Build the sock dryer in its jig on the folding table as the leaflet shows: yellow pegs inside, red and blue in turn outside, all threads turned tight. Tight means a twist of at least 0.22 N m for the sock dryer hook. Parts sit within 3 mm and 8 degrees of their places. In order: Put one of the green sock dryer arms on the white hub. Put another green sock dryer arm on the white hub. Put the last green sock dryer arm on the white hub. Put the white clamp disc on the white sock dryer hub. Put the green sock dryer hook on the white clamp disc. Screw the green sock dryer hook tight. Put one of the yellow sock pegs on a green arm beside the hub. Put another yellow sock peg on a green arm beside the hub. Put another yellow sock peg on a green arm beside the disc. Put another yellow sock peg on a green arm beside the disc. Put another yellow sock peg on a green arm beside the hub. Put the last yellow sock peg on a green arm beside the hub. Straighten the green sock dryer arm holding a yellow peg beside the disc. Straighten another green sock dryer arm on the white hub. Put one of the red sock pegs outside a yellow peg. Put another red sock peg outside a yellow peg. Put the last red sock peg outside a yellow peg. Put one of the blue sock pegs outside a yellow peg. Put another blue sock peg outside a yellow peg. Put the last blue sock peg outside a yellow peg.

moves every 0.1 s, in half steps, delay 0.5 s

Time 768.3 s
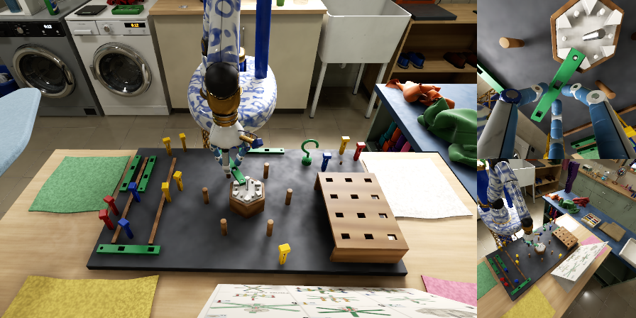C543 R489632380503600499410503457025t500476647i515510647m484511646e490512437

Rt500501500
R500498500t500498500i504502500m496502500
R496480500t500494500i506504500m494503500
R487460496500498500500
R465450489501496498500i504502500
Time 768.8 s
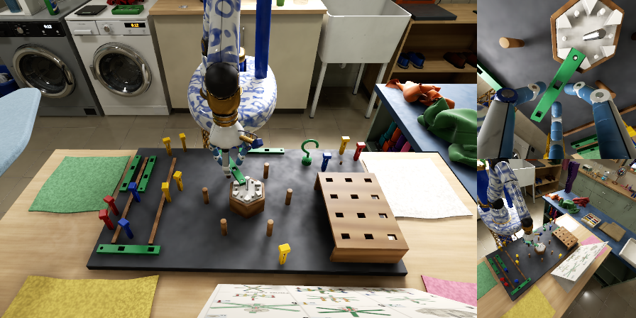C543 R489632380503600499410503457036t500471647i521512646m479513646e490512437

R440450481500496496500
R417466474501496494500
R402484469501494494500
R395500468499492493500
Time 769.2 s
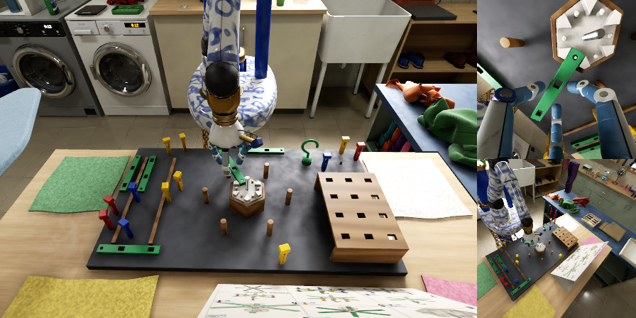C543 R489631380503600499410503457044t500469646i526515647m474515646e490511438

R391506468498492495500
R391512468498494495500
R395516468498494495500
R404526472498494495500
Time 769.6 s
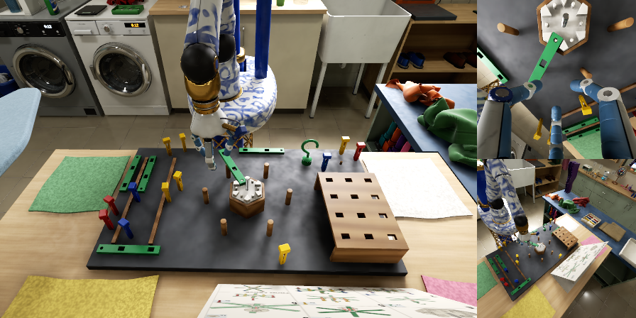C543 R478621376506600499411505454051t500466646i529517647m471517646e484510441

R416536476498494495500
R436550481497496496500
R453558486496498498500
R475554492498498499500
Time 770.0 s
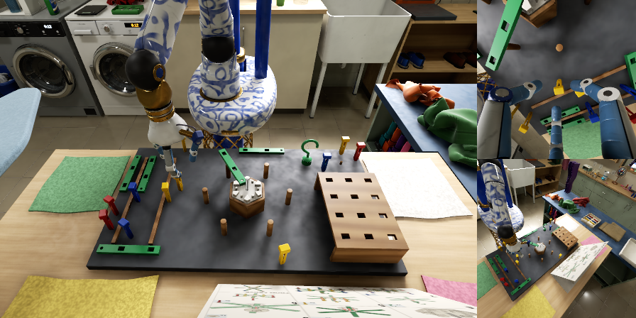C543 R455622369511599499414509449052t500466646i529517647m471517646e476514431

R488546496
R496526498
R500508500
hold
